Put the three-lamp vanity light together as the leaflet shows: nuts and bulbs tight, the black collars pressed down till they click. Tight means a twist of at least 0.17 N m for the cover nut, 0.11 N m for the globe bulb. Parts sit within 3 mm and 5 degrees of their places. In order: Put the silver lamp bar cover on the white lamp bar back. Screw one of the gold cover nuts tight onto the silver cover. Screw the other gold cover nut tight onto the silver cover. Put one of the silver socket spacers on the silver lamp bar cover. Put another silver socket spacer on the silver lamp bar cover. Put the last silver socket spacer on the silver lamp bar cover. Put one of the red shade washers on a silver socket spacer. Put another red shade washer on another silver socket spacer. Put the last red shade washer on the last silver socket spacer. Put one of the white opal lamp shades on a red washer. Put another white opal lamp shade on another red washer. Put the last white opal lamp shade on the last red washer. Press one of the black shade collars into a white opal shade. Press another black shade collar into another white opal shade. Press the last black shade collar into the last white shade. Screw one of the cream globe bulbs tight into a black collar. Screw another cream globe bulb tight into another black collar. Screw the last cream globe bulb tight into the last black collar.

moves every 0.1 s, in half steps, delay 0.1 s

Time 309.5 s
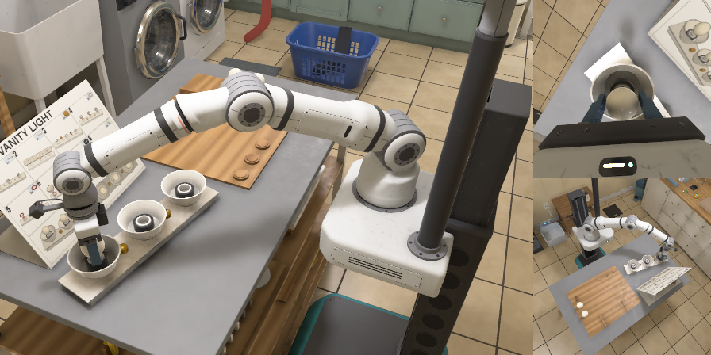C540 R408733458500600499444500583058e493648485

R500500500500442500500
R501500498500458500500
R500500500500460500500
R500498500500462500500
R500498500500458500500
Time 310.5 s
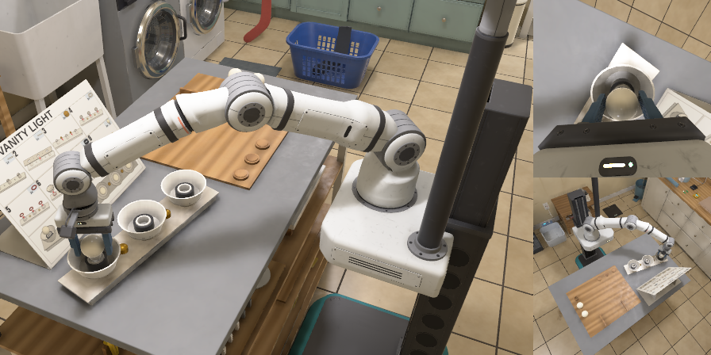C540 R408733458500600499404500473058e493648485

R502498501500382500500
R500500500500382500500
R500500500500382500500
R500500500500384500500
R500498500500390500500
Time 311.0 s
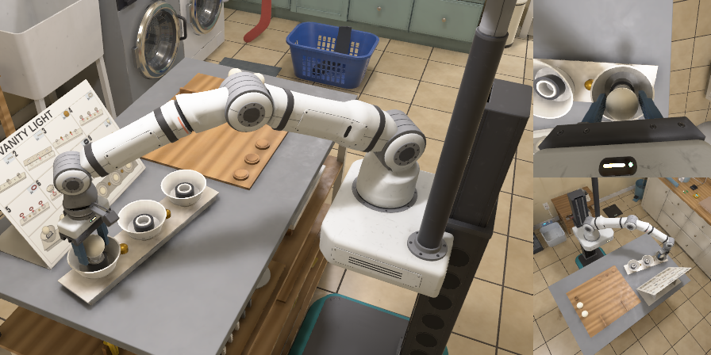C540 R408733458500600500483500401058e493648485

R500500500500428500500
hold
hold
hold
R500498500500500500495
hold
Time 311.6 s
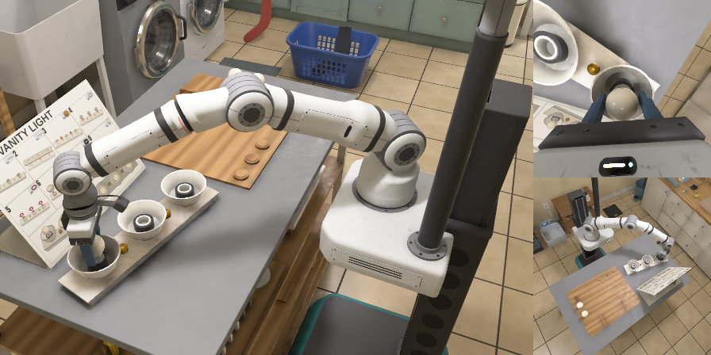C540 R408733458500600500506500400055e493648485

hold
R502500501500500500495
hold
R500500500500500500495
hold
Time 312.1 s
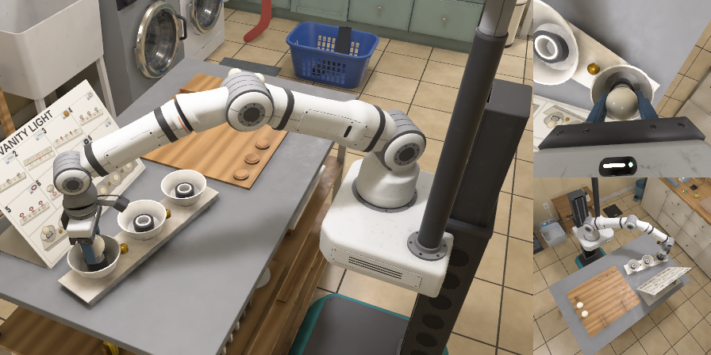C540 R408733458500600500506500400049e493648485

R500500500500500500495
R500500500500520500500
R500500500500558500500
R500500500500586500500
R500500500499596502500
R500500500499598502500
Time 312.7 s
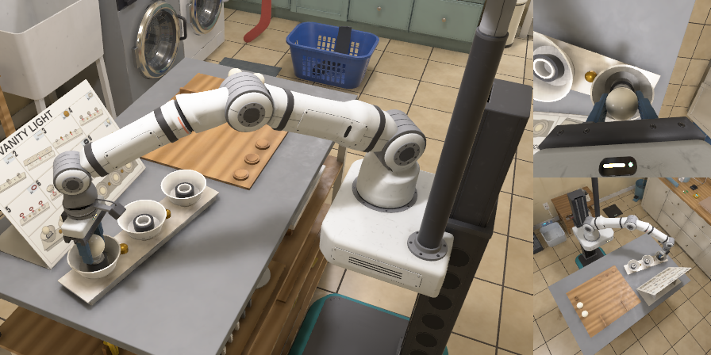C540 R408733458500600499464500407048e493648485

R500500500500598500500
R500500500500590500500
R500500500500576500500
R500500500500564500500
R500500500499560502500
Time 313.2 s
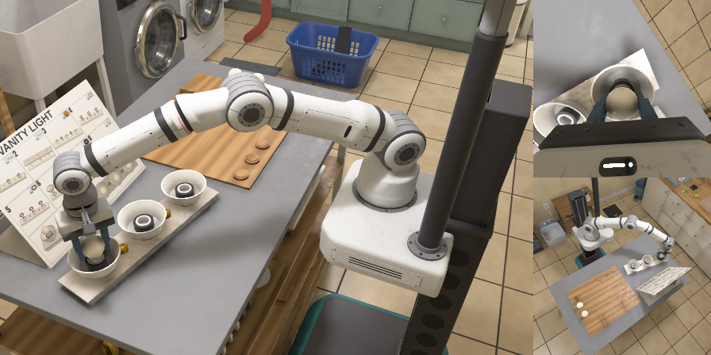C540 R408733458500600500409500458048e493648485

R500500500500548500500
R500500500500526500500
hold
hold
R500500500500500500514
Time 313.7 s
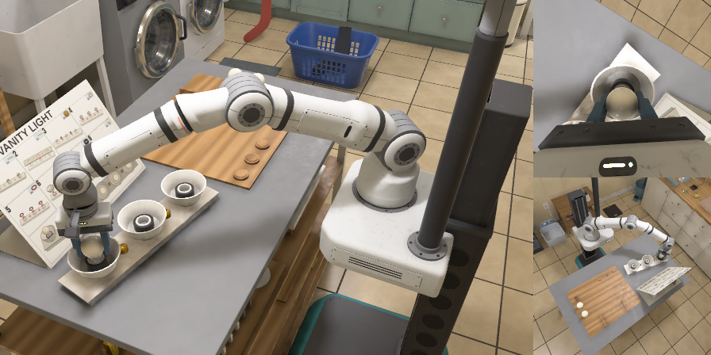C540 R408733458500600499401500483048e493648485

hold
hold
hold
hold
hold
R502482501
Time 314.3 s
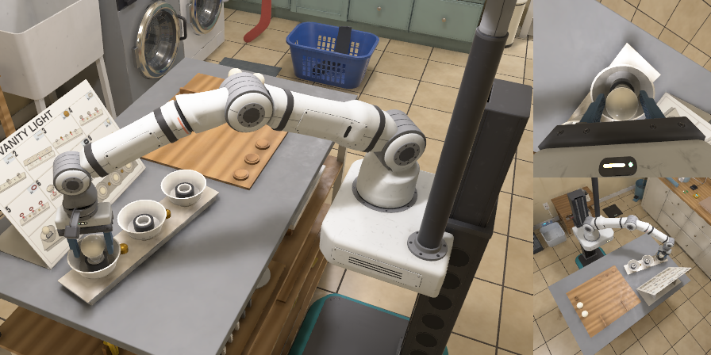C540 R408733458500600499401500483062e492649485

R502462501
R500440500
R500432500
R503442504
R507462512
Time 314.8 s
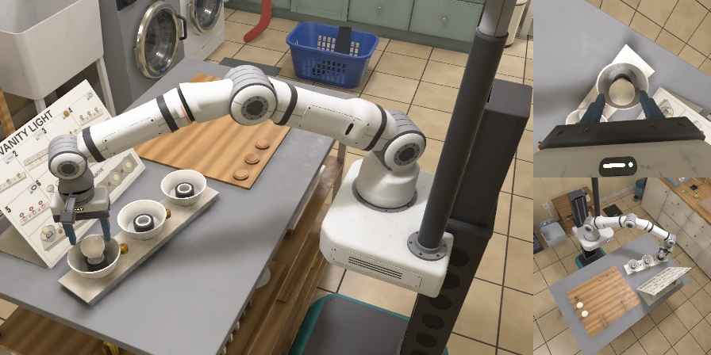C540 R408720459500600499401500483062e495643486

R515478534
R524488557
R534492582
R543496597
R546498605
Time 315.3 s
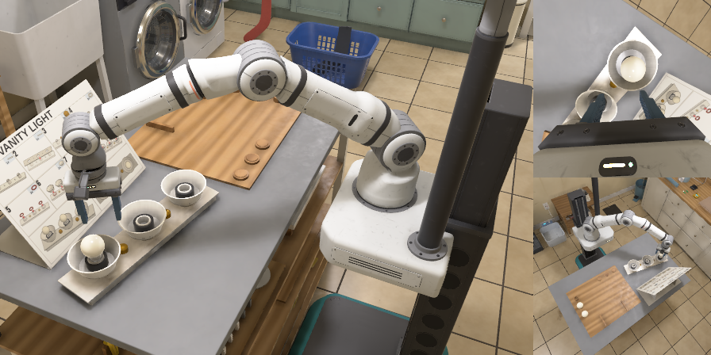C540 R415717474500600499401500483062e501630494

R547498608
R547498608
R549500609
R549500609
R547498608
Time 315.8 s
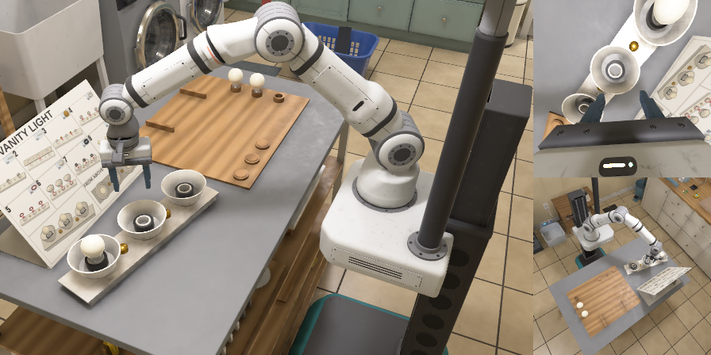C540 R428717505500600499401500483062e510618508

R547498608
R547498608
R549500609
R547500608
R547500608
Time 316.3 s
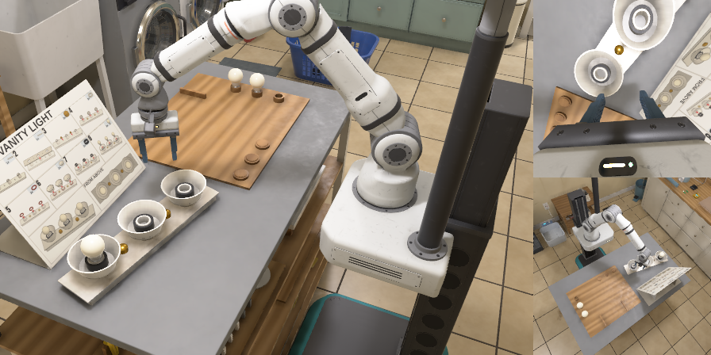C540 R440717532500600499401500483062e518611520

R547498608
R549498609
R549498609
R547500608
R547500608
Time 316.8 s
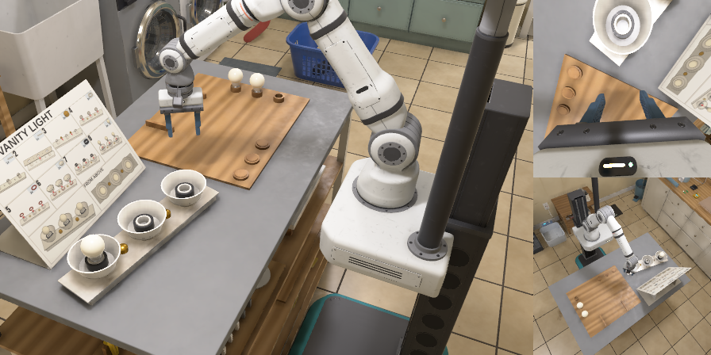C540 R452717560500600499401500483062e525608532

R547500608502502501500
R549500609
R547500608
R547500608
R547500608
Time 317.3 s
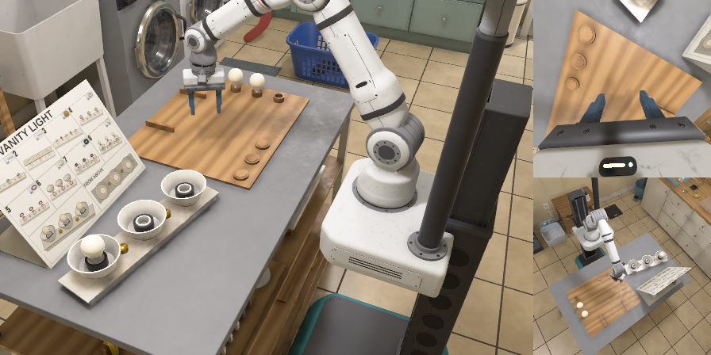C540 R464717588499600500401499484062e530609544

R549500609
R549500609
R547500608
R547500608
R547500608
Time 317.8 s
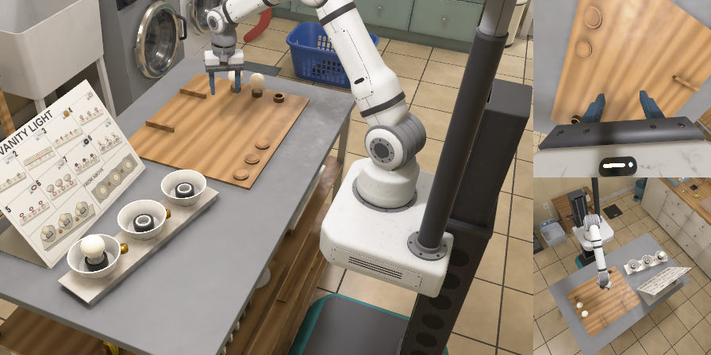C540 R476717615499600500401499484062e534613557

R549500609
R549500609
R548500606
R548500606
R547504608
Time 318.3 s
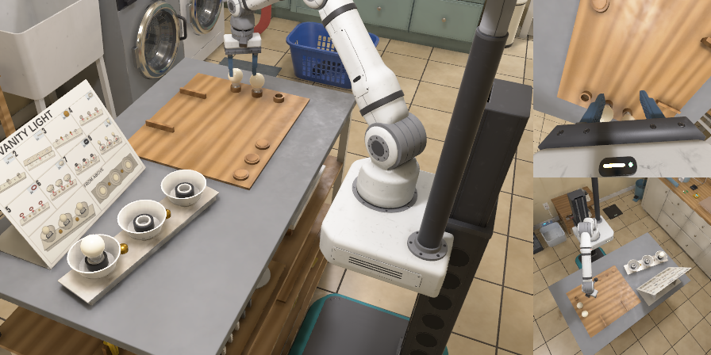C540 R487717640499600500401499484062e538621572

R546512605
R541530592
R533546575
R520550547
R510542522
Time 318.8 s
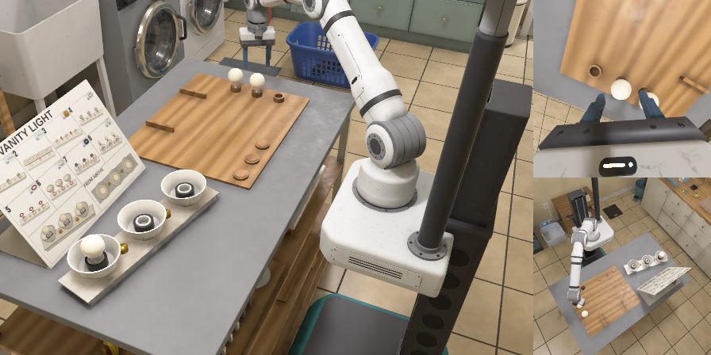C540 R497726661499600500401499484062e540635586

R503524504
R500508500
hold
hold
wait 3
R498510499
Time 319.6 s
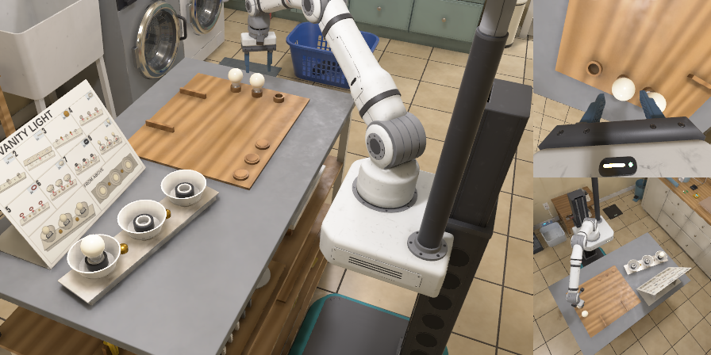C540 R497729662499600500401499484062e539636587

R496522500
R496534500
R498538499
R501542498
R501542498
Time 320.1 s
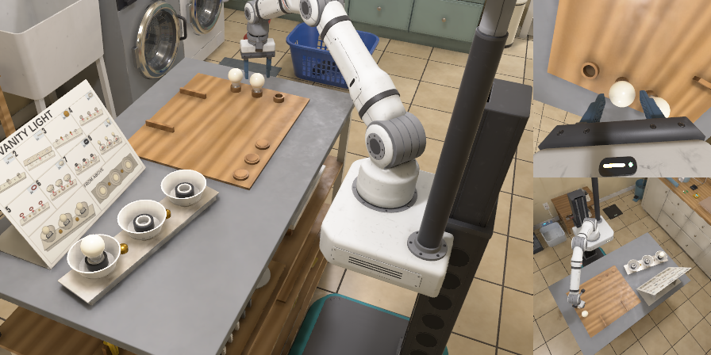C540 R496737662499600500401499484062e538640588

R500542500
R500534500
R500520500
hold
hold
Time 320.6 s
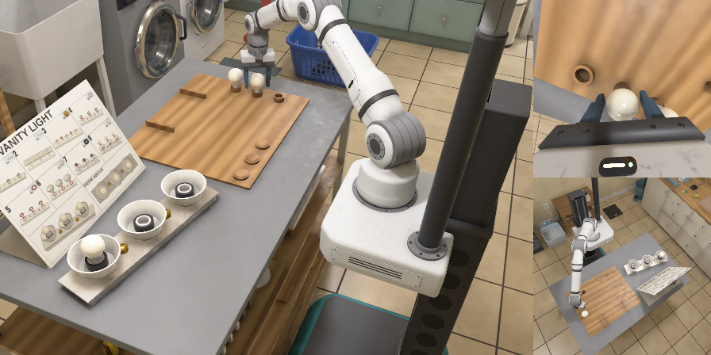C540 R496744662499600500401499484062e537643590

R500498500500500500480
hold
hold
hold
hold
hold
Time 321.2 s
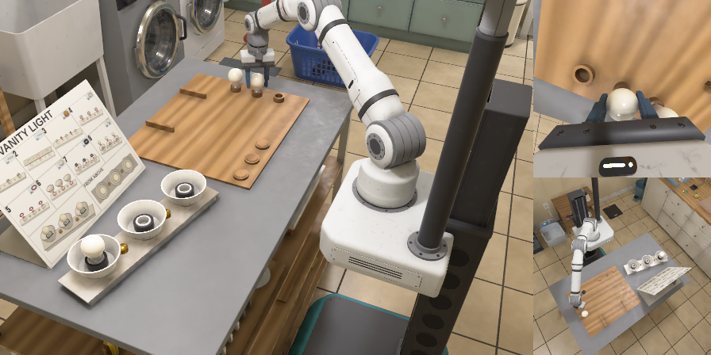C540 R496744662499600500401499484050e537643590

hold
R500500500500500500492
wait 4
R500484500
R500462500
R502434501
R503416499
R502410501
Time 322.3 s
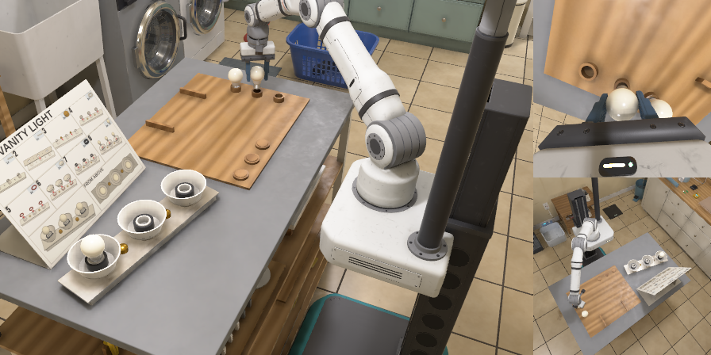C540 R496732662499600501401499484050e539638587

R499420497
R497444492498496499500
R493466481498494499500
R484484459500488500500
R475490435500484500500
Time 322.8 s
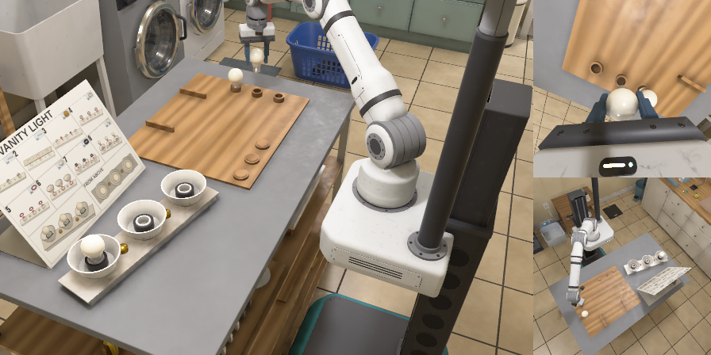C540 R495719658499600500402499480050e540631582

R466494411500480500500
R461496398500480500500
R458498392500478500500
R457498389498478499500
R457498389498476499500
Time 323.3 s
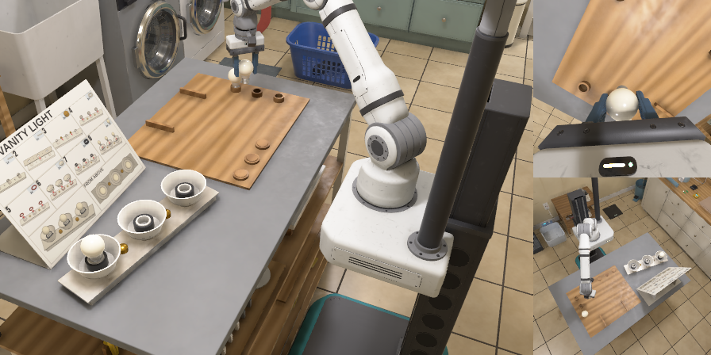C540 R485719633499600500407500462050e537619568

R458500390500476500500
R458498390500478500500
R458498390497478501500
R458498392497478501500
R458500392500478500500
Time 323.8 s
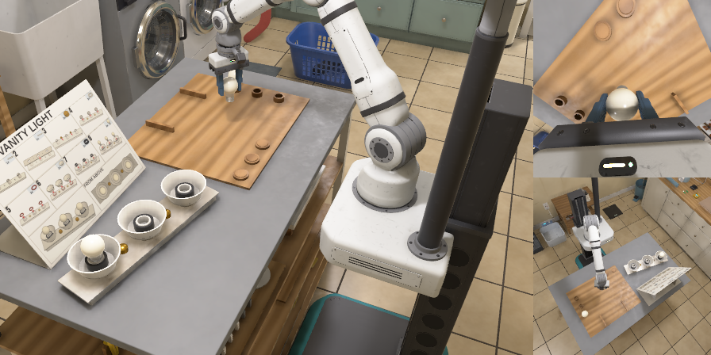C540 R474719605499600500417499444050e534611553

R458500390500478500500
R457498389500476500500
R458498390497476501500
R458498390497478501500
R458500390498478499500
